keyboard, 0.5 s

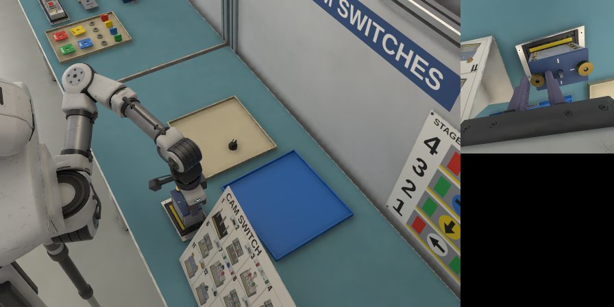R -110 1052 676, 0 100 0, -46 0 89, 28. Base. Camera 1153, 0 77 63, 100 0 0

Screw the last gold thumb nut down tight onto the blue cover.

> q24 x10
